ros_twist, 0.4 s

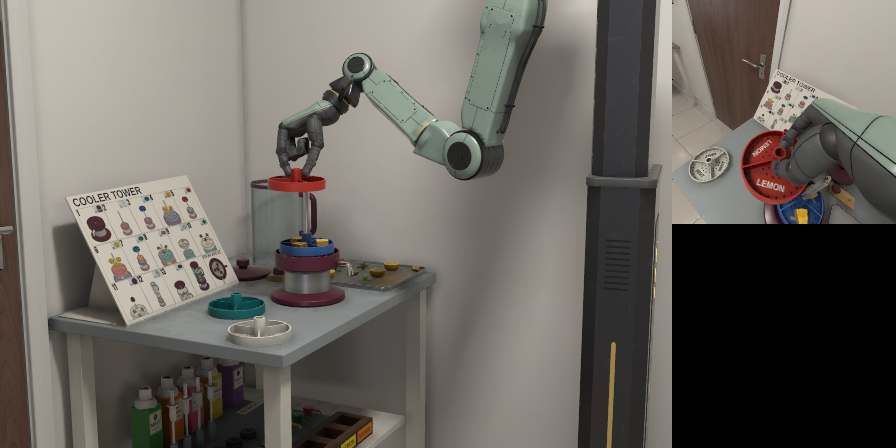R 568 -29 311, -5 37 -93, 99 16 1, 8, tips 19 36 148, 21 73 150, 8 54 76, -14 51 68. Camera -238 1842 548, 35 -92 -17, -93 -36 -1

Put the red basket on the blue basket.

twist: {linear: {x: 0.029, y: -0.173, z: 0.083}, angular: {x: 0.00, y: 0.00, z: 0.31}}
gripper: {position: 0.000}
thumb: {thumb_x: 0.000, thumb_y: 0.000, thumb_z: 0.000}
index: {index_x: 0.000, index_y: 0.000, index_z: 0.000}
middle: {middle_x: 0.000, middle_y: 0.000, middle_z: 0.000}
ring: {ring_x: 0.000, ring_y: 0.000, ring_z: 0.000}
